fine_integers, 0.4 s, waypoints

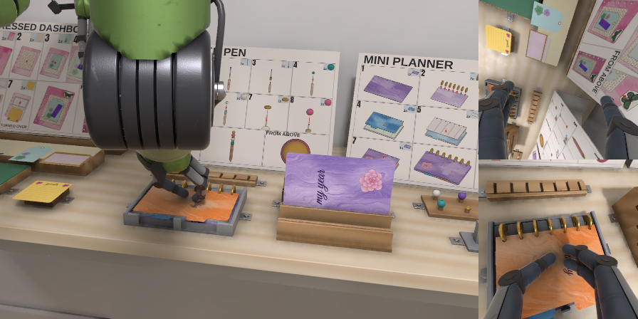R 450 -87 41, 55 -16 -82, 2 -98 20, 9, tips 0 -12 144, 12 14 146, -12 15 145. L 634 217 247, 0 -9 -100, 93 36 -3, 126, tips 0 75 145, 12 -74 147, -12 -74 147. Base. Camera -339 -434 434, 89 28 -35, 31 -95 3
45002,-8723,4149,28293,1109,8392,937,0,-1183,14370,1151,1448,14609,-1152,1480,14458,63406,21722,24722,17478,25472,-1123,12610,0,7518,14543,1151,-7408,14653,-1151,-7408,14653,0,0,0

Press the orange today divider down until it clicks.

45435,-12370,8605,28841,-1808,7499,949,0,-1602,14498,1151,1462,14735,-1152,1451,14646,63600,21759,24635,17481,25478,-1133,12610,0,7519,14542,1151,-7410,14652,-1152,-7410,14652,1,14,0
